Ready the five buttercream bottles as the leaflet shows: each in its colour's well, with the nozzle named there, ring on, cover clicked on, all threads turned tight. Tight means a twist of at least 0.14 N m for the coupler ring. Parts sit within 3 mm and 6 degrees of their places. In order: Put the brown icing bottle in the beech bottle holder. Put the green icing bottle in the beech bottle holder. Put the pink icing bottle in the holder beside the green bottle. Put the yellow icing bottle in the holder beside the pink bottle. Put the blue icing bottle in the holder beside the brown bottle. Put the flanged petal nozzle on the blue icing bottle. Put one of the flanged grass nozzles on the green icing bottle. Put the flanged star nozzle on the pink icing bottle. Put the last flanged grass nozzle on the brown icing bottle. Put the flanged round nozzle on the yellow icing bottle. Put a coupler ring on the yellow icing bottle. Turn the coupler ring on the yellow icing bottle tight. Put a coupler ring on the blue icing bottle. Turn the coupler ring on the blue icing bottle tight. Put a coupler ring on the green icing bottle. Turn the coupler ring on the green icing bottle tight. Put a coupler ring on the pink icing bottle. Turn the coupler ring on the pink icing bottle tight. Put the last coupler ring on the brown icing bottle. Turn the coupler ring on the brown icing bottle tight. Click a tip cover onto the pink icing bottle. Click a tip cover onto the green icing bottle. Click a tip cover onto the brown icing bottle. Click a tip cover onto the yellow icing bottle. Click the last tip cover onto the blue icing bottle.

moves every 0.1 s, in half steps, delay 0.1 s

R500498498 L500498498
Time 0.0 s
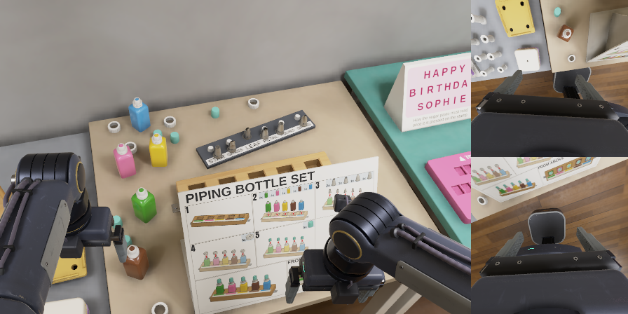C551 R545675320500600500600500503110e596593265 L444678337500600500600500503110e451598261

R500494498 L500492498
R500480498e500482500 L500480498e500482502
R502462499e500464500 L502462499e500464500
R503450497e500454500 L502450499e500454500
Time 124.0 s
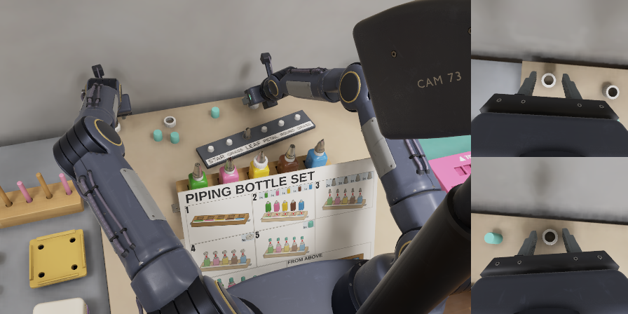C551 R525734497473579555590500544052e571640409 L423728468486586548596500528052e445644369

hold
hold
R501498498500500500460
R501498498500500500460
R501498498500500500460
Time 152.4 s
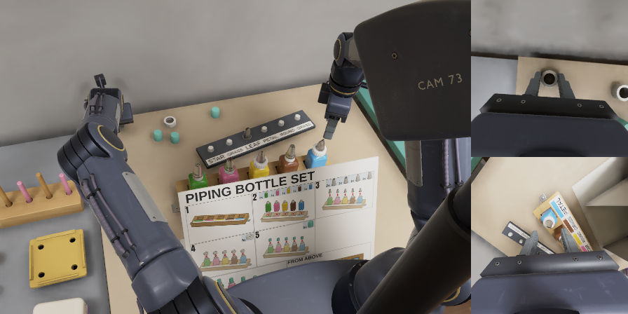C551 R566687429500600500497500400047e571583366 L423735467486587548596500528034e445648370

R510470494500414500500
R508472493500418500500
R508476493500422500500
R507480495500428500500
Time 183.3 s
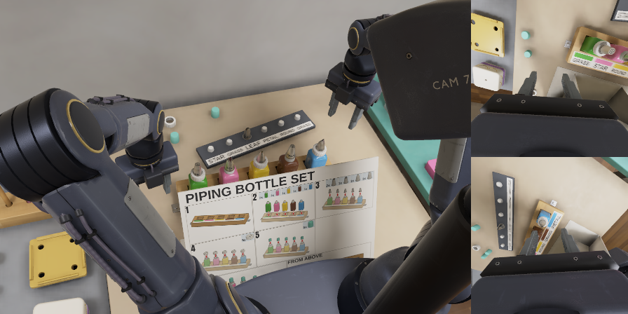C551 R580682431500600500573500431047e593580367 L473694384500600500590500544052e462584324

B502447501
B502453501
B502465500
B501483500
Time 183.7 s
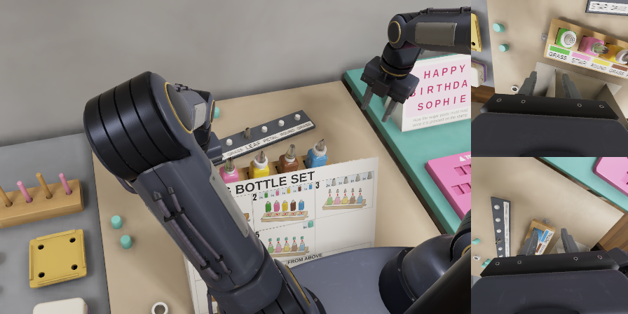C551 R597682437499600500573500431047e611580373 L491694390500600500590500544052e480584330

hold
hold
hold
hold
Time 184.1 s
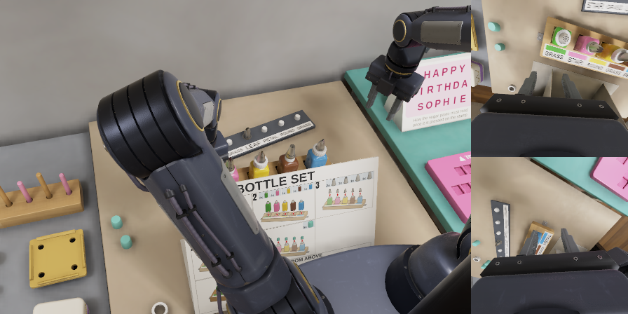C551 R596682437500600500573500432047e612580373 L490694389500600500590500544052e481584330

hold
hold
hold
L484478491
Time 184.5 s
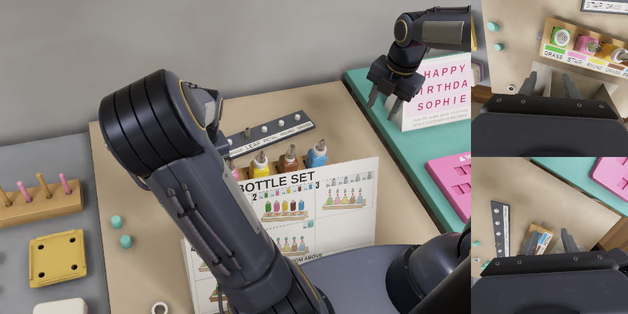C551 R596682437500600500573500431047e612580373 L490694389500600500590500544052e482584330

L465460481
L436464467
L414488458
L404508450
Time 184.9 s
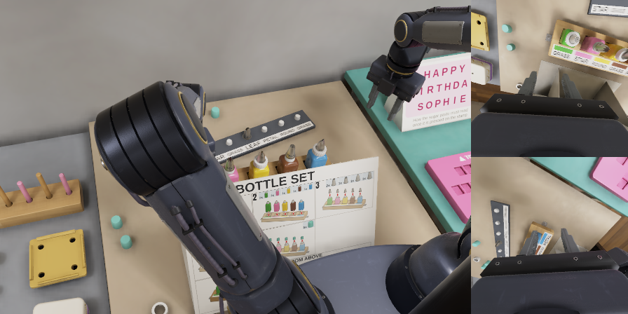C551 R596682437500600500573500431047e612580373 L478689384500600500590500544052e482582321

L405520440
L425526421
L450526403
L483524393
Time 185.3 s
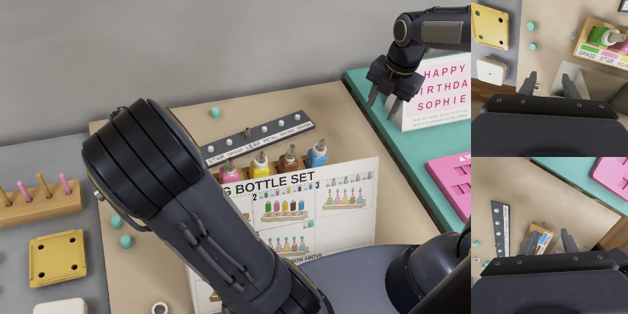C551 R596682437500600500573500432047e612580373 L462694368500600500590500544052e482581314

L509524391
L526528393
L533536402
L531550417
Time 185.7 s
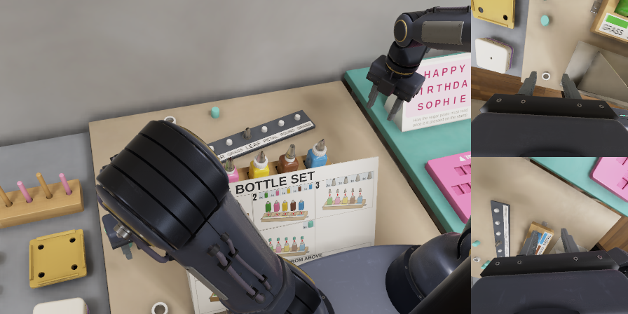C551 R596682437500600500573500431047e612580373 L466700347500600501590500544052e488578306

L527564433
L519572453
L512574465
L507572479
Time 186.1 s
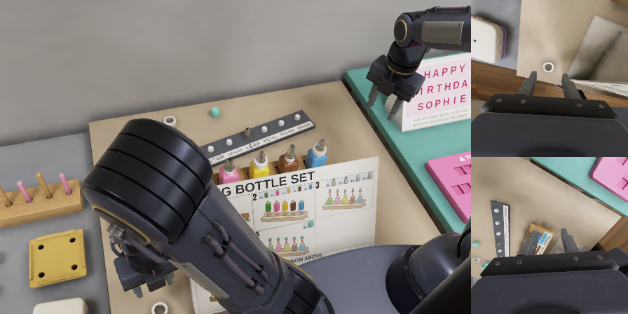C551 R596682437500600500573500431047e612580373 L470716335500600500590500544052e480582312

L508572486
L506562494
L501548498
L501526498
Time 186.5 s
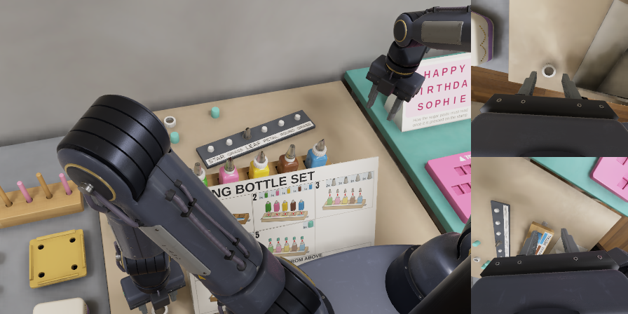C551 R596682437500600500573500432047e612580373 L470728335500600500590500544052e471591330

L501508498
hold
hold
hold
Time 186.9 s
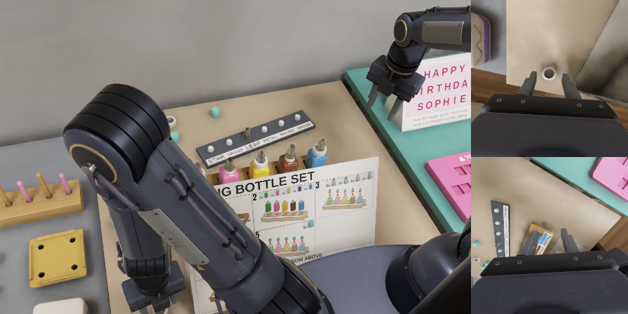C551 R596682437500600500573500431047e612580373 L470729335500600500590500544052e471592333

hold
hold
hold
L503500499
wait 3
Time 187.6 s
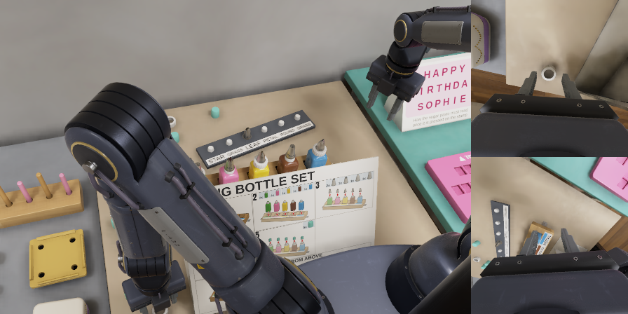C551 R596682437500600500573500431047e612580373 L470729335500600500590500544052e471592333

L503514495
L504528493
L503534495e497540573
L501528498e499536561
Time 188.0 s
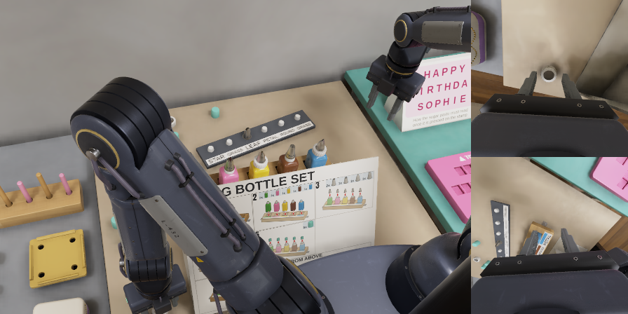C551 R596682437500600500573500431047e612580373 L471734334500600500590500544052e470598343

L501516498e501522537
Le500508513
hold
L501498498500500500460
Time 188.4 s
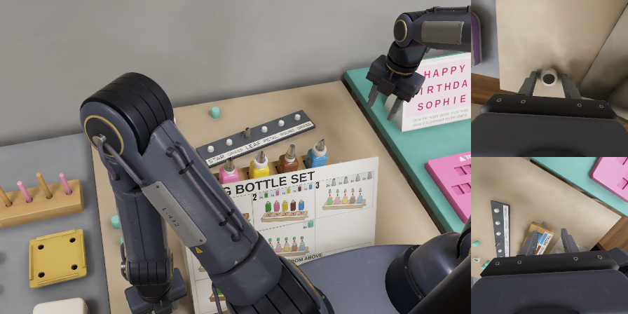C551 R596682437500600500573500431047e612580373 L471736334500600500590500544052e470601348

L501498498500500500460
L501498498500500500460
hold
hold
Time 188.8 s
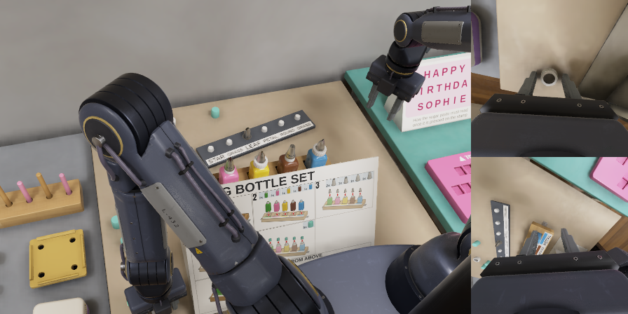C551 R596682437500600500573500431047e612580373 L471736334500600500590500544038e470600347

L501500498500500500462
hold
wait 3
L502472501
L502444501
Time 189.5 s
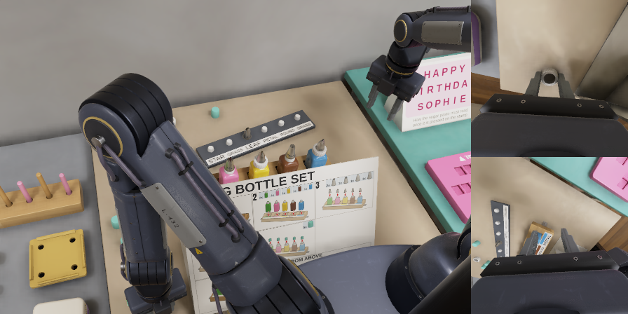C551 R596682437500600500573500431047e612580373 L471736334500600500590500544034e470598344

L499426502
L496424503
L492420507
L490410515
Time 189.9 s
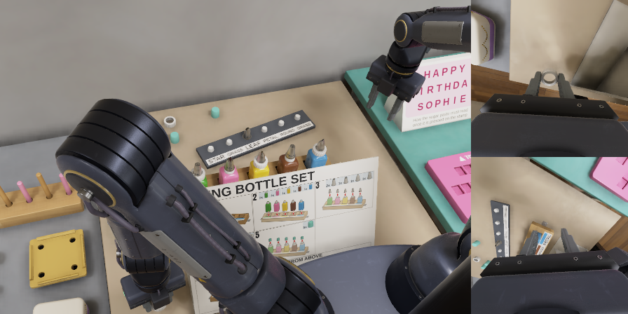C551 R596682437500600500573500431047e612580373 L470718335500600500590500545034e476585314

L485406528
L477408542
L469420561500498500500
L462436579500492500500
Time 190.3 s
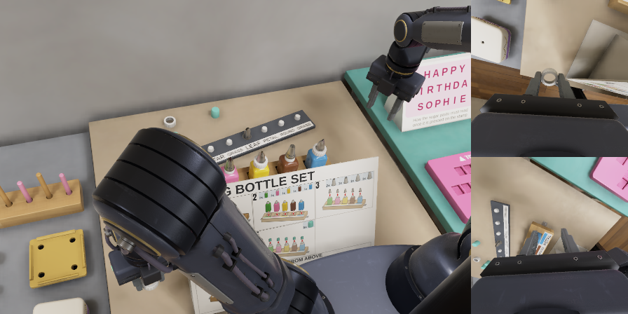C551 R596682437500600500573500431047e612580373 L466702341500600500590500544034e489578304

L469452595501478498500
L492460603501456498500
L522466603502436501500
L547472598501420503500
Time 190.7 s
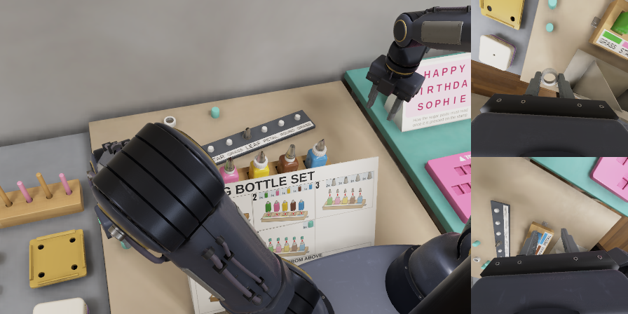C551 R596682437500600500573500432047e612580373 L462691363500600499573500569034e484580309

L564476592502410501500
L573480587500402500500
L576482582501400498500
L578484579501402498500
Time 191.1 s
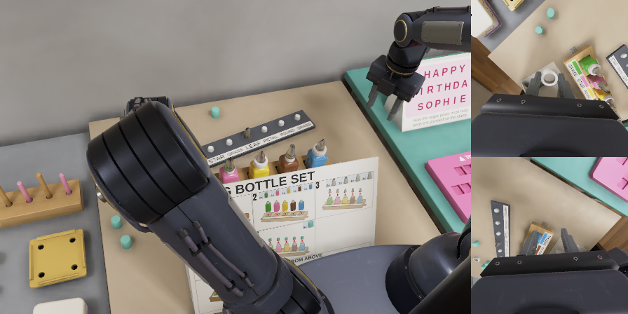C551 R596682437500600500573500431047e612580373 L474687380500600499524501597034e482582319

L580482580502400501500
L581482582502400501500
L577486580502402501500
L571494575500408500500
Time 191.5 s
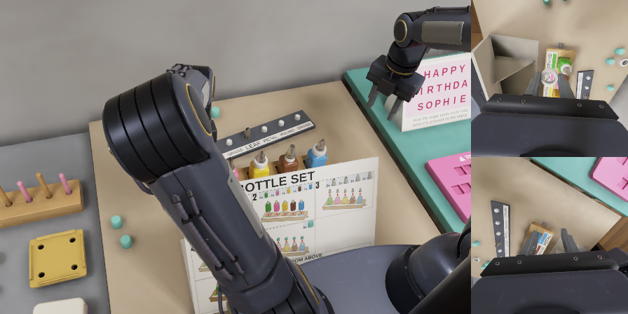C551 R596682437500600500573500431047e612580373 L492684399500600500448500586034e485583333

L568506568500414500500
L561522560503426499500
L548538546503440499500
L531550531502460501500e531518556
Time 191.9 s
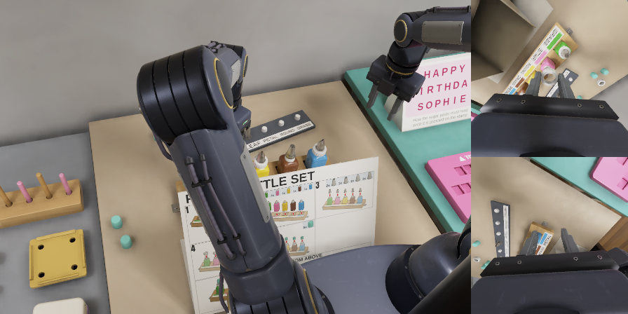C551 R596682437500600500573500431047e612580373 L503687411500600500414500551034e491586347

L517552518500476500500e533514548
L508546507e529510534
L503534499e522506523
L499516497502500501500
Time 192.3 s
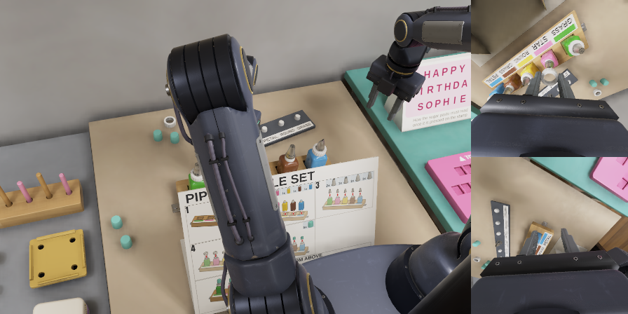C551 R596682437500600500573500431047e612580373 L507698414500600500407501538034e497589355

hold
hold
L501498498
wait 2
L500512496e507504508
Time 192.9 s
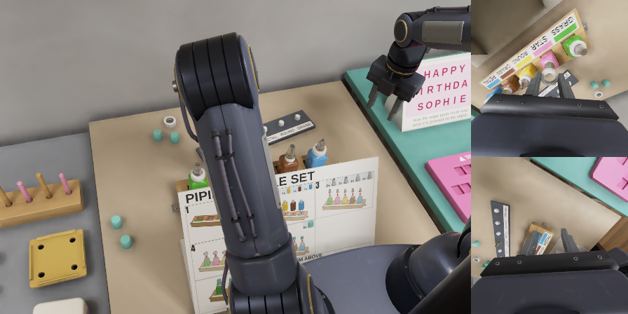C551 R596682437500600500573500431047e612580373 L507698414500600500407500537034e498589355

L499526493e516508516
L499538493e523510524
L500540496e523514529
L501538498e523514529
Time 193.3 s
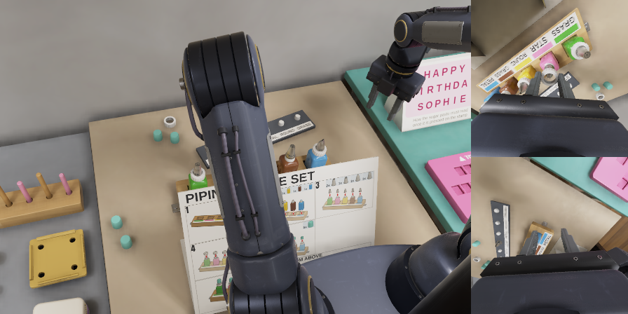C551 R596682437500600500573500431047e612580373 L507704414500600500407500537034e502590359

L501532498e522514526
L501518498500500500500e516510516
L499506497
hold
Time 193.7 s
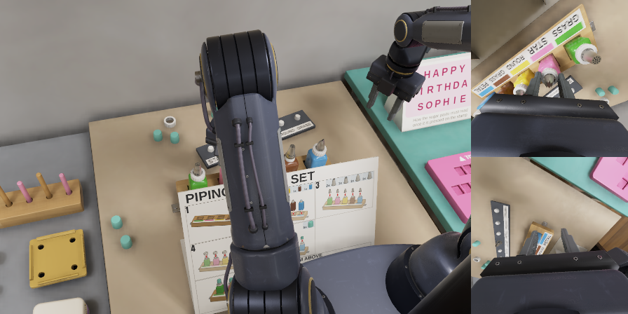C551 R596682437500600500573500431047e612580373 L507710414500600500407500537034e505592362

hold
L501500498500546500500
L499500497500592500500
L499500497500614500500
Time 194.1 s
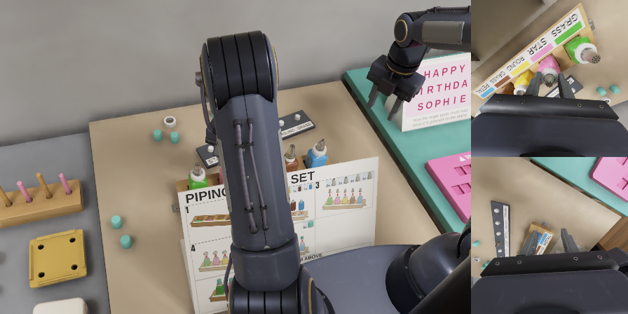C551 R596682437500600500573500431047e612580373 L507710414500600500422500563034e502592362

L499500497500618500500
L499500497500616500500
L499500497500616500500e453516499
L499500497500618500500
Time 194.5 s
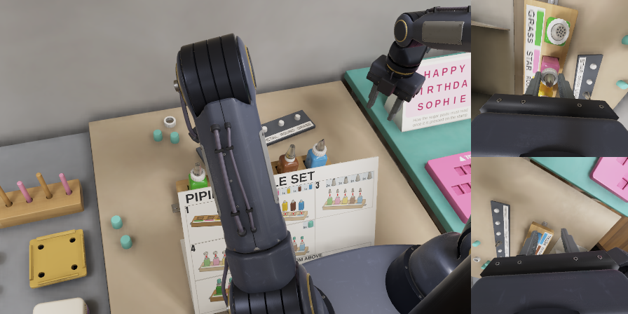C551 R596682437500600500573500431047e612580373 L507710414500600500485500599034e494594361

L498500499500616500500
L498500499500618500500
L498500499499616502500
L498500499499618502500
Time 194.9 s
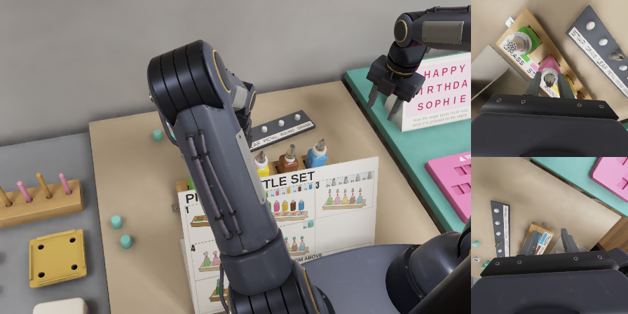C551 R596682437500600500573500432047e612580373 L507710413500600500563500578034e486597360

L498502499500618500500
L498502499500618500500e462526498
L498502499500616500500
L498502499500616500500
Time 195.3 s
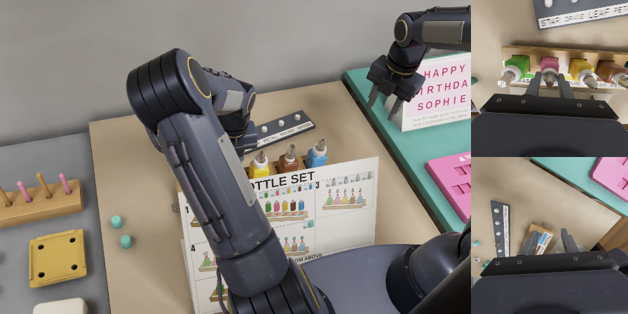C551 R596682437500600500573500431047e612580373 L506710414500600500600500505034e479602359

L498502499502618501500
L498502499501616503500
L498502499501618503500e470526500
L500500500502616501500
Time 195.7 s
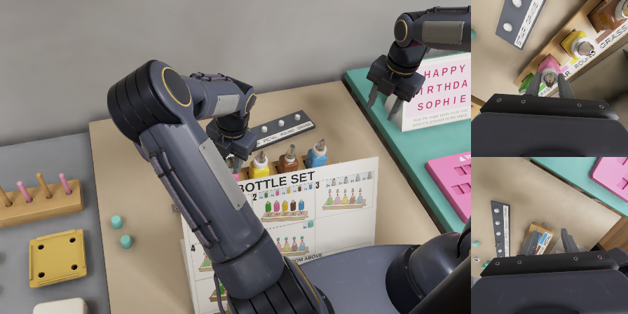C551 R596682437500600500573500431047e612580373 L506710414500600500570500429034e473606359

L500500500502616501500
L500500500502616501500
L500500500502618501500
L500500500502618501500e475530500
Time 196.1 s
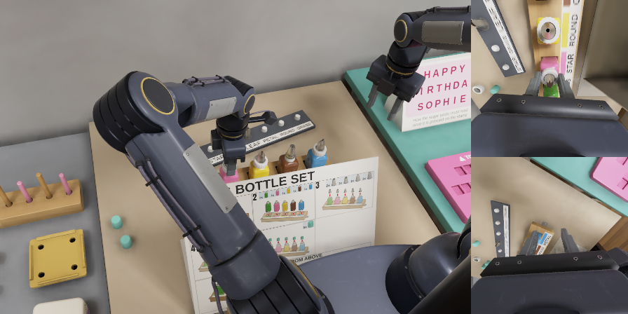C551 R596682437500600500573500431047e612580373 L506710414501600500496500400034e468611358

L502500501502618501500
L503500499502616501500
L503502499500608500510
L501500498500570500500
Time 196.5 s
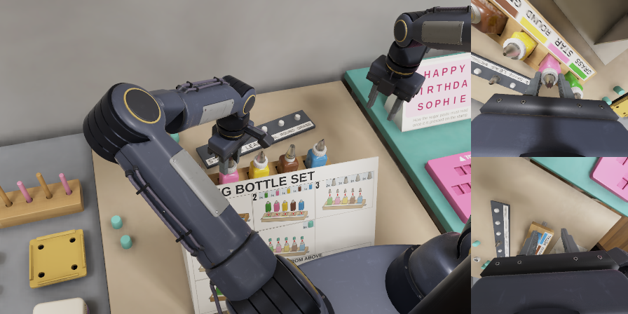C551 R596682437500600500573500432047e612580373 L506710414500600500423500436034e464616358

L501500498501528498500
hold
L502500496500492500500
L501498498500454500500e505496503
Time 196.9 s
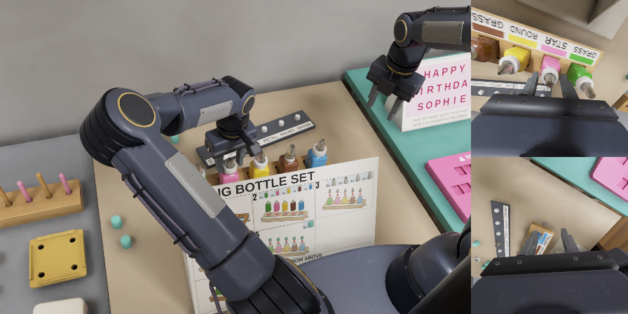C551 R596682437500600500573500431047e612580373 L506711414501600500412501453044e464617358

L501498498500412500500
L501498498500388500500
L502498496500384500500e520478504
L501498498500384500500
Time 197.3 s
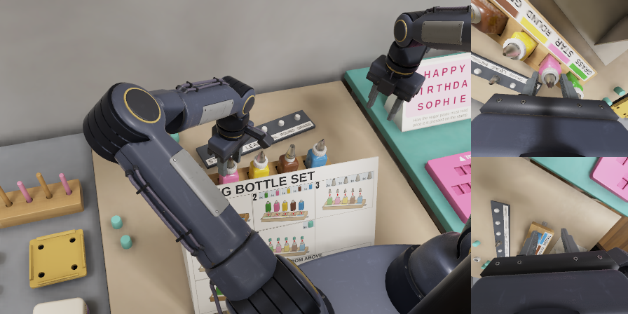C551 R596682437500600500573500431047e612580373 L506711414501600500455500411044e467613358

L499498497500382500500
L501500498500384500500
L501498498499384502500e525480504
L501498498500384500500
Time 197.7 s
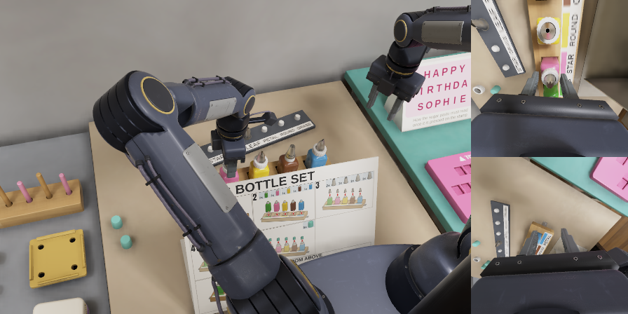C551 R596682437500600500573500431047e612580373 L506711414500600500536500407044e472607359

L501498498500382500500
L501498498500384500500
L501498498500382500500
L501498498500384500500e525484504
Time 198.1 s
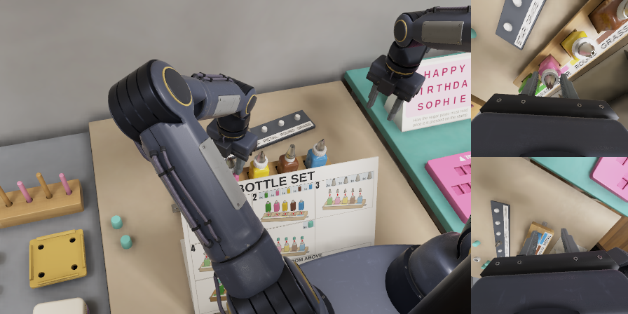C551 R596682437500600500573500431047e612580373 L506711414500600500597500475044e478603359

L501498498500386500500
L499500497500384500500
L499500497500384500500
L502498496500384500500
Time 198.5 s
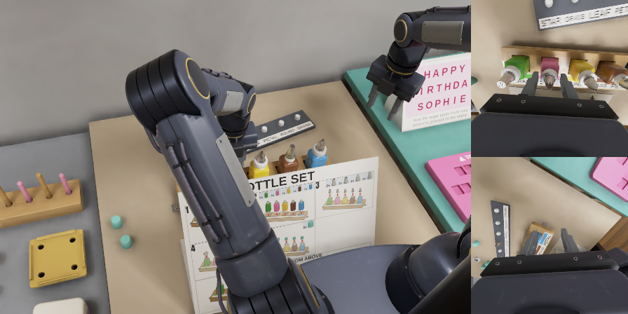C551 R596682437500600500573500431047e612580373 L506711414500600500584500554044e484599360

L501498498500384500500e531486506
L501498498500382500500
L501498498500384500500
L501498498500382500500
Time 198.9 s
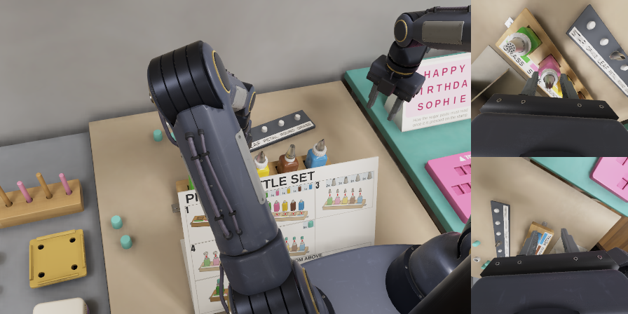C551 R596682437500600500573500431047e612580373 L506711414500600500527500596044e492596361

L501498498500382500500e534490505
L501498498500382500500
L499500497500384500500
L499500497499384502500
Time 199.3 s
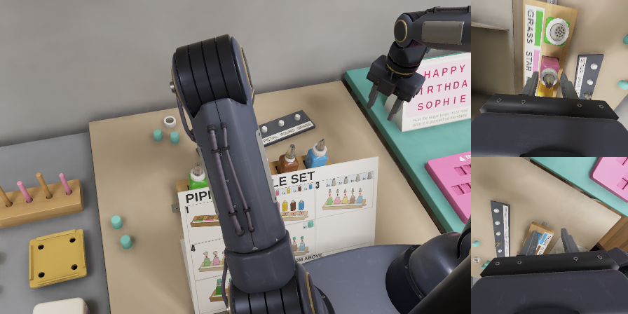C551 R596682437500600500573500431047e612580373 L507710414501600500447501585044e499593362

L501500498499390502500
L501498498500430500500
L499498497502474501500
L499498497
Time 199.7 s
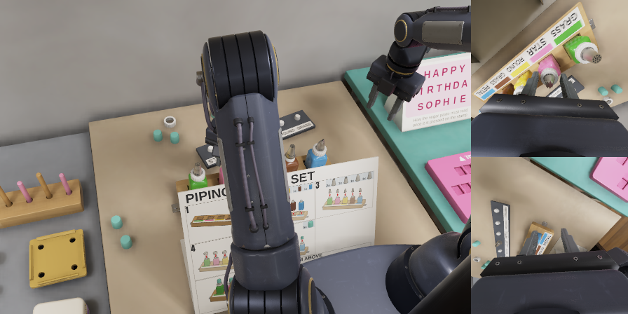C551 R596682437500600500573500431047e612580373 L506711414500600500407500537044e505592363

L501498498500502500460
L501498498500502500460
L499500497500500500460
hold
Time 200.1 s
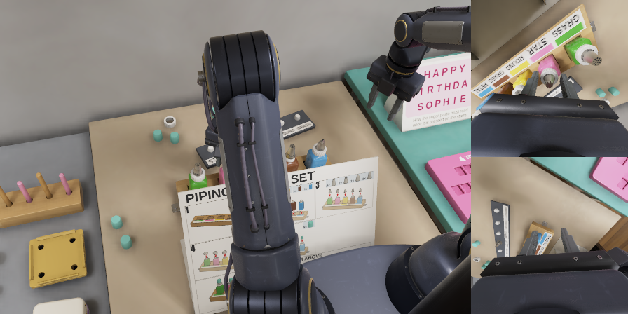C551 R596682437500600500573500431047e612580373 L507710414500600500407500537044e506592362

hold
L501498498500500500465
hold
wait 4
L499498497500546500500
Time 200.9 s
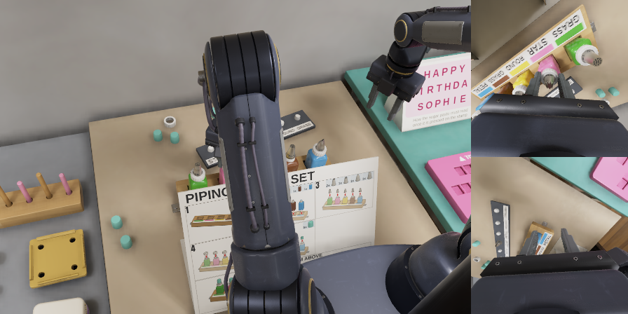C551 R596682437500600500573500431047e612580373 L507711413500600500407500537034e506592363

L499498497500594500500
L499500497500616500500
L498500499500616500500
L498498499500616500500
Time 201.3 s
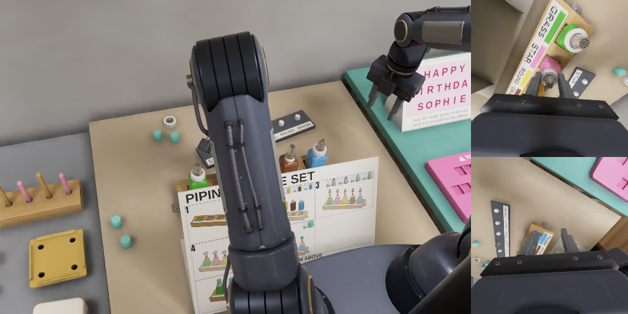C551 R596682437500600500573500431047e612580373 L507711413500600500446500584034e499593362

L498498499500618500500e454516498
L498500499500616500500
L498500499500618500500
L501500498500614500500
